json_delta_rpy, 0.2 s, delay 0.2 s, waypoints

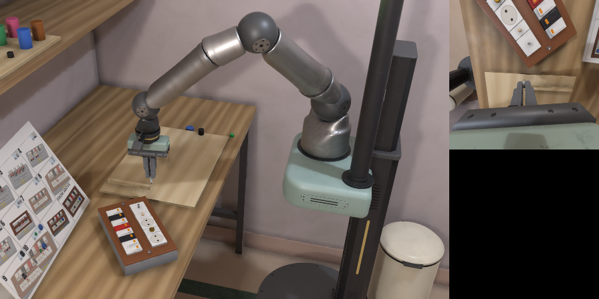R 519 244 112, 0 0 -100, 99 14 0, 5. Base. Camera 23 1431 996, 19 -83 -53, -97 -24 2

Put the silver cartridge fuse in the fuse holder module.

{"arm": {"position": {"x": -23.1, "y": 59.5, "z": 0.1}, "rotation": {"roll": 0.1, "pitch": -0.1, "yaw": -3.2}, "grip": 0.00}, "base": {"forward": 0.1, "left": 0.2, "turn_left": 0.0}}
